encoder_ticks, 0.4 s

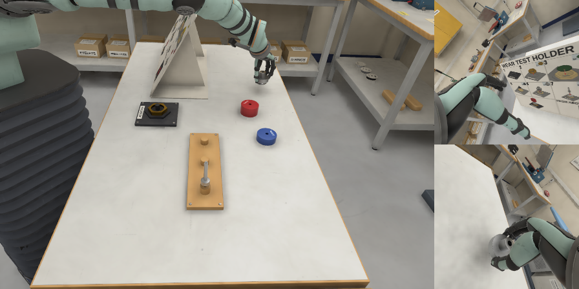R joints 77 68 -107 59 110 -25 24, 606 -492 52, 0 0 -100, 99 -14 0, 41, tips 12 12 104, 20 65 105, 5 65 105. L joints 115 28 -75 92 110 -108 124, 461 -83 333, 0 0 -100, -100 0 0, 81, tips 13 10 103, 18 -89 104, 3 -90 105. Torso joints 303. Base. Camera -244 -932 525, 62 45 -64, 62 -78 5
2926,2820,834,2723,3299,1765,2319,41,12,12,104,20,65,105,5,65,105,3354,2361,1191,3098,3302,818,3463,81,13,10,103,18,-89,104,3,-90,105,303,0,0,2048

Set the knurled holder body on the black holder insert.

3005,2889,846,2791,3298,1670,2358,26,13,27,102,19,57,104,5,58,104,3353,2361,1191,3098,3301,818,3463,81,13,10,103,18,-89,104,3,-90,105,303,0,0,2048
